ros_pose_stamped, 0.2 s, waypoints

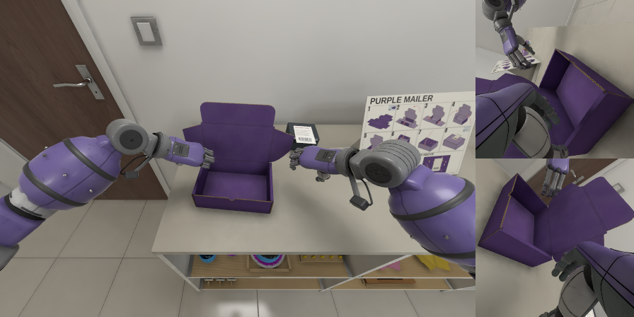R 499 -209 119, 38 -15 -91, 56 82 10, 61, tips 15 9 124, 21 85 125, 4 85 125, -12 86 121. L 537 127 115, 53 -5 -85, 11 99 2, 34, tips 15 -22 124, 21 -71 125, 4 -71 125, -12 -71 121. Base. Head 0 46. Camera 164 0 522, 70 0 -72, 0 -100 0
right_pose: {position: {x: 0.4990, y: -0.2090, z: 0.1190}, orientation: {x: 0.301, y: 0.930, z: -0.012, w: 0.209}}
right_gripper: {position: 0.0614}
right_thumb: {thumb_x: 0.0151, thumb_y: 0.0087, thumb_z: 0.1244}
right_index: {index_x: 0.0212, index_y: 0.0848, index_z: 0.1253}
right_middle: {middle_x: 0.0040, middle_y: 0.0854, middle_z: 0.1254}
right_ring: {ring_x: -0.0125, ring_y: 0.0855, ring_z: 0.1212}
left_pose: {position: {x: 0.5367, y: 0.1268, z: 0.1149}, orientation: {x: 0.055, y: 0.959, z: -0.008, w: 0.277}}
left_gripper: {position: 0.0339}
left_thumb: {thumb_x: 0.0149, thumb_y: -0.0223, thumb_z: 0.1241}
left_index: {index_x: 0.0209, index_y: -0.0710, index_z: 0.1254}
left_middle: {middle_x: 0.0039, middle_y: -0.0713, middle_z: 0.1250}
left_ring: {ring_x: -0.0121, ring_y: -0.0714, ring_z: 0.1213}
base: {forward: 0.0000, left: 0.0000, turn_left: 0.000}
head: {pan: -0.001, tilt: 0.799}

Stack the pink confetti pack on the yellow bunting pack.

right_pose: {position: {x: 0.4931, y: -0.2417, z: 0.1196}, orientation: {x: 0.374, y: 0.909, z: -0.013, w: 0.185}}
right_gripper: {position: 0.0617}
right_thumb: {thumb_x: 0.0151, thumb_y: 0.0086, thumb_z: 0.1244}
right_index: {index_x: 0.0212, index_y: 0.0850, index_z: 0.1253}
right_middle: {middle_x: 0.0041, middle_y: 0.0856, middle_z: 0.1255}
right_ring: {ring_x: -0.0125, ring_y: 0.0857, ring_z: 0.1212}
left_pose: {position: {x: 0.5351, y: 0.1275, z: 0.1158}, orientation: {x: 0.053, y: 0.959, z: -0.007, w: 0.277}}
left_gripper: {position: 0.0342}
left_thumb: {thumb_x: 0.0146, thumb_y: -0.0219, thumb_z: 0.1241}
left_index: {index_x: 0.0209, index_y: -0.0711, index_z: 0.1253}
left_middle: {middle_x: 0.0039, middle_y: -0.0711, middle_z: 0.1250}
left_ring: {ring_x: -0.0121, ring_y: -0.0715, ring_z: 0.1213}
base: {forward: 0.0001, left: 0.0000, turn_left: 0.000}
head: {pan: -0.002, tilt: 0.799}
